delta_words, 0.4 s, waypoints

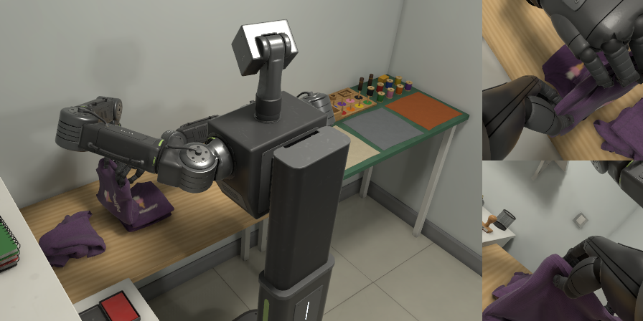R -322 992 1218, -50 79 -36, -62 -61 -49, 3, tips 13 35 102, 18 51 105, 4 51 105, -10 47 102, -24 47 92. L -392 992 1305, -50 79 -36, -61 -61 -50, 3, tips 15 -34 104, 17 -50 106, 3 -48 105, -11 -43 102, -23 -44 92. Base. Camera 1181, 2 59 81, 100 -3 0

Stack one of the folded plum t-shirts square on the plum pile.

R right 87 down 66 away 63 tipnear 3 tipleft 4 close 3t502512495i499489496m500495498r500499500l500501500 L right 87 down 66 away 65 tipnear 3 tipleft 4 close 3t500482492i500513495m501505498r500500500l500500500 B500500500
